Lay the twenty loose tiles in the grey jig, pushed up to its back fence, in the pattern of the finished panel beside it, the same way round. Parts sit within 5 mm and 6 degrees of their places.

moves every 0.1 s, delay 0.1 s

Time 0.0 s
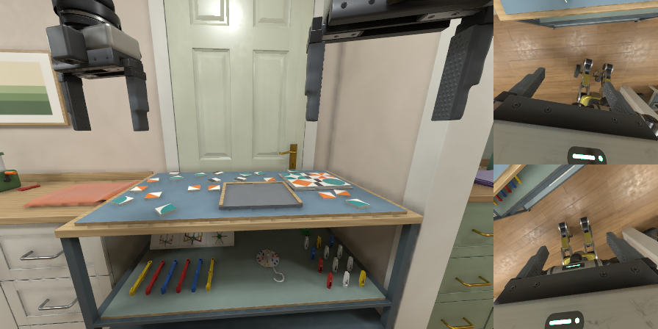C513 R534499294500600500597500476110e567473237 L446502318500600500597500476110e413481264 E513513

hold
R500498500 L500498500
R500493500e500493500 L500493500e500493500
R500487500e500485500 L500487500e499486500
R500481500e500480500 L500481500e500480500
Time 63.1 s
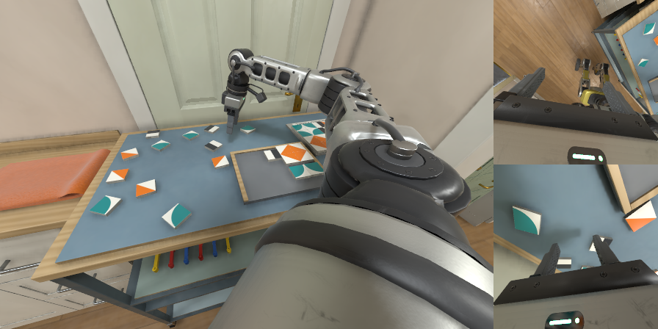C541 R485576391480598504478499403063e556533346 L395491213500600500559500581110e432470162 E446541

R458502537503515506500
R460506534504514506500
R465511530504513505500
R479513519503508503500
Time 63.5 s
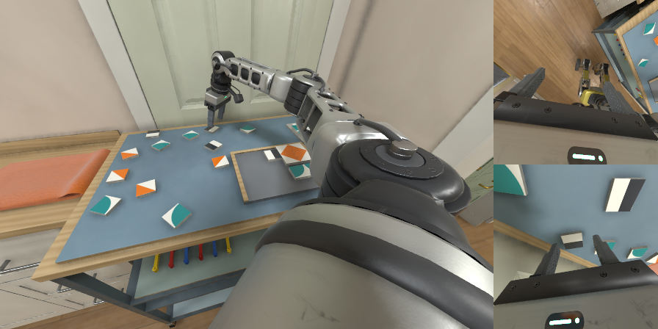C541 R467578405474596512458499409063e536534349 L395491213500600500559500581110e432470162 E446541

R493511508
R500507502
hold
hold
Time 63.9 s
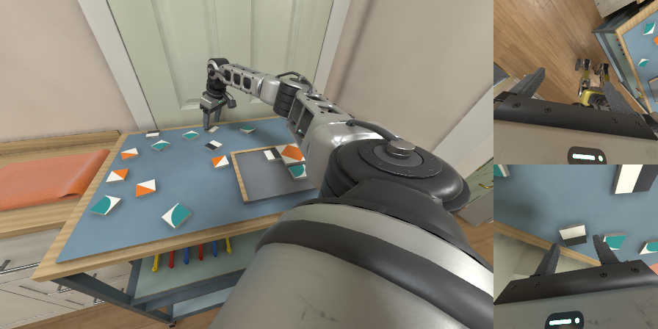C541 R464582409473595515453500411063e529536350 L395491213500600500559500581110e432470162 E446541

hold
hold
R500508502
R499516503499501500500
R499516502
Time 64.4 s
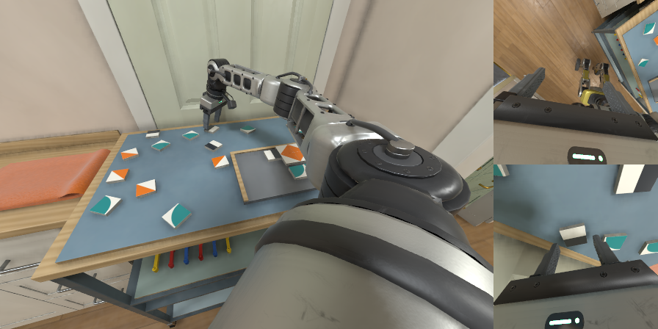C541 R464583409473595515453500412063e529536350 L395491213500600500559500581110e432470162 E446541

R500511500
R500505500
R500502500
hold
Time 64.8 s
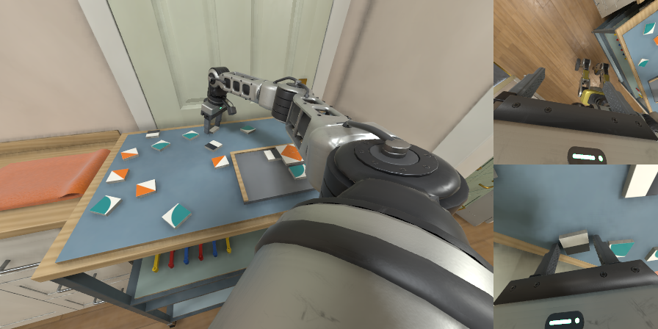C541 R464588409473595514453500412063e528538349 L395491213500600500559500581110e432470162 E446541

R500501500500500500479
hold
R500500500
hold
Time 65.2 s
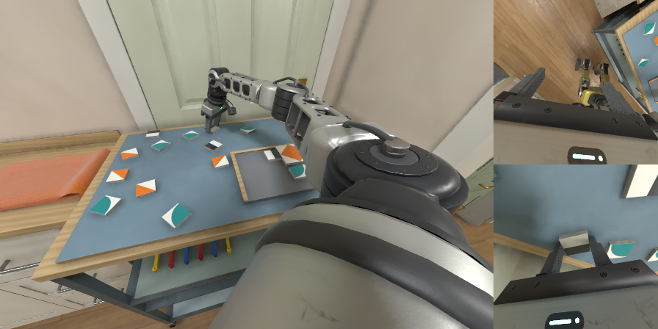C541 R464589410473595514453500412047e528538349 L395491213500600500559500581110e432470162 E446541

R500498500500500500490
R500488500
R501477498
R508474491501497500500
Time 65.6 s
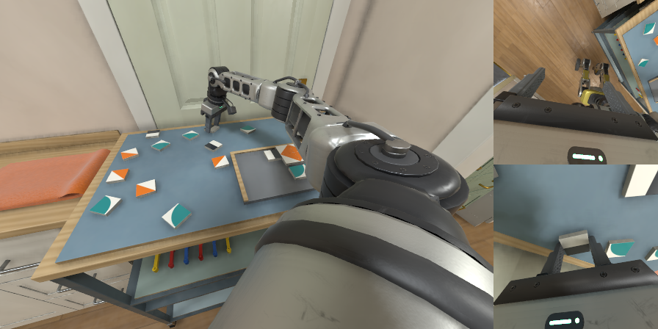C541 R464587409473595514453500412047e528538349 L395491213500600500559500581110e432470162 E446541

R517477483500494500500
R527484472500491500500
R534491463500489500500
R538497459499487500500
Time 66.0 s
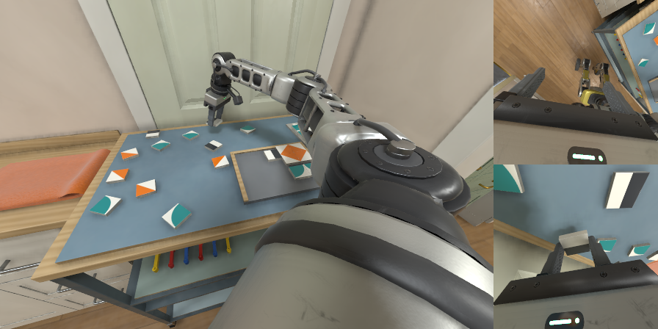C541 R470577402472595513460501408047e540535349 L395491213500600500559500581110e432470162 E446541

R539500459499487500500
R538501459499487500500
R538501458499486500500
R538500458499486500500
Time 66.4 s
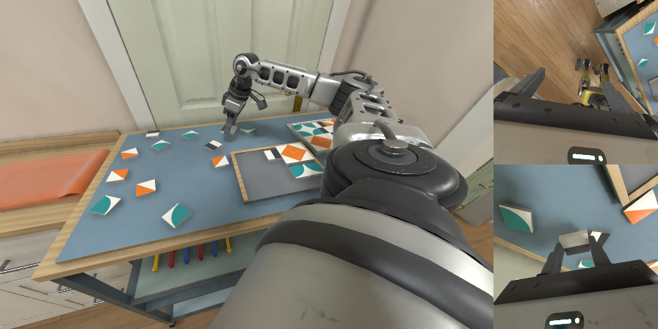C541 R487576385470595508478501403047e564533342 L395491213500600500559500581110e432470162 E446541

R539501459499487500500
R539501459499487500500e539494469
R538501458499487500500e537498465
R538500458499486500500e534496462
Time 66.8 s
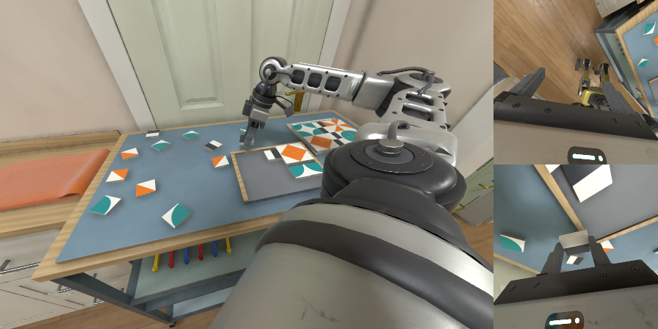C541 R503576367469595502497501400047e583530329 L395491213500600500559500581110e432470162 E446541

R538500459499486499500e531495460
R537501460500487500500e527496457
R534503464500488500500e523499458
R522505477499492500500
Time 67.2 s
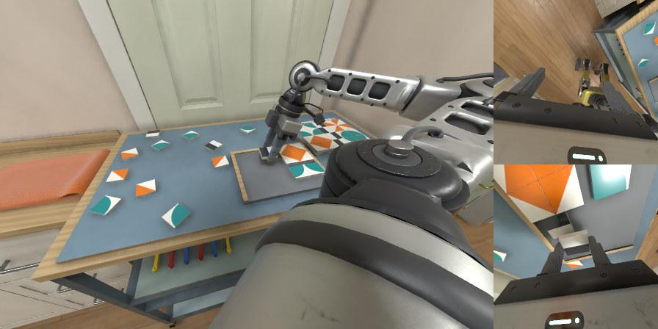C541 R520576349469595496517501401047e596528312 L395491213500600500559500581110e432470162 E446541

R509507490499497500505
R502506498
R501503500
R501501501500500500500
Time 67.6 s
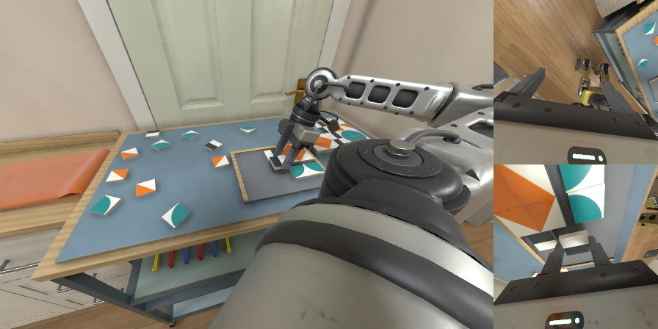C541 R525579342470595493524500403047e600528304 L395491213500600500559500581110e432470162 E446541

hold
hold
hold
R499506500
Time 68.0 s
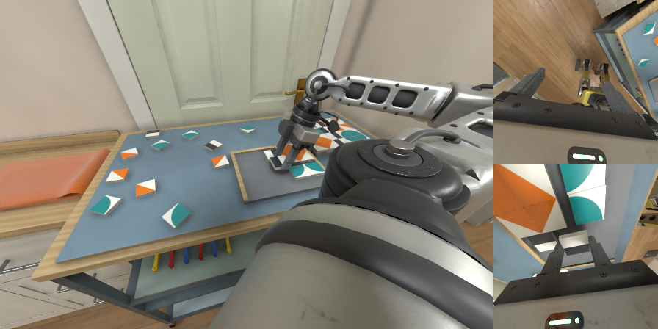C541 R526579343470595493524500403047e600528304 L395491213500600500559500581110e432470162 E446541

R499511501
R500511501
R501508502
R501505506
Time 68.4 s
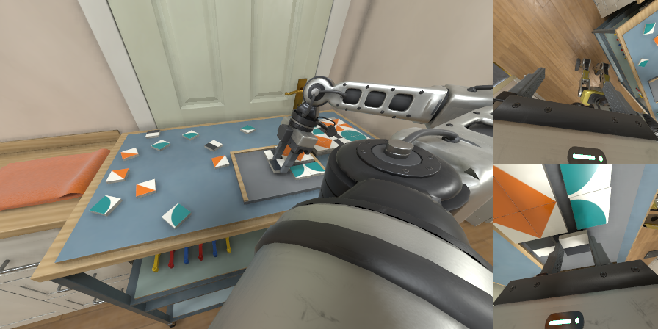C541 R525583343470595493524500403047e600528304 L395491213500600500559500581110e432470162 E446541

R501503510
R501501507
R501501503500500500510
R500500501500500500505
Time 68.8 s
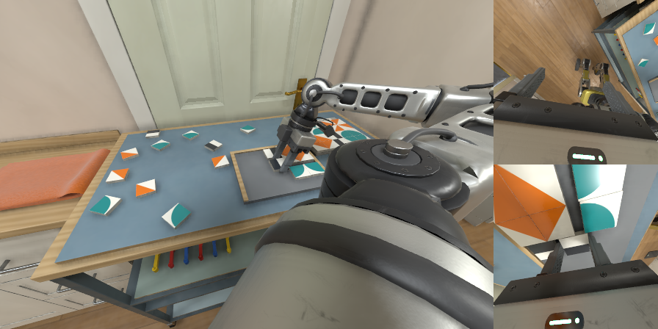C541 R526584346470595493524500403047e599528306 L395491213500600500559500581110e432470162 E446541

hold
R500500500
R500498500
R500490499
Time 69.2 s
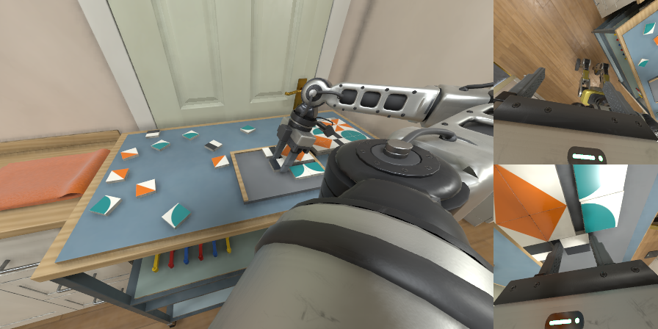C541 R526584346470595493524500403052e599528306 L395491213500600500559500581110e432470162 E446541

R498482499500500500511
R488482496500501499500
R474487492501503498500e489501520
R461493488501505497500e484503530
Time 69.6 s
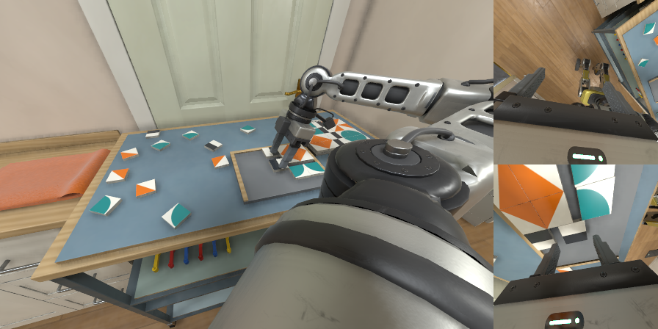C541 R522578345471595493522500403063e599527307 L395491213500600500559500581110e432470162 E446541

R454497486501506496500e475503540
R451499485500506496500e468504545
R450500485500506496500
R450500485501506497500
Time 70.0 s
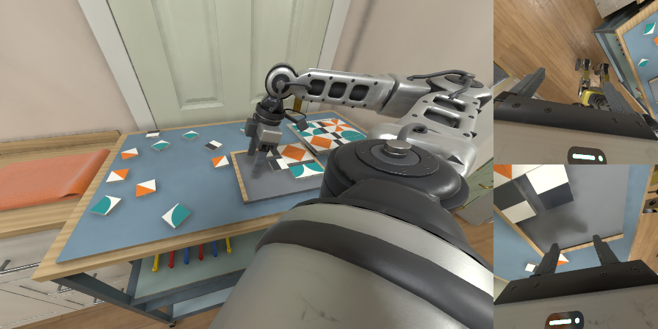C541 R502577339476597497514500401063e588529323 L395491213500600500559500581110e432470162 E446541

R450500484501506497500
R451500484500506496500
R451500485500506496500
R450500485500506497500
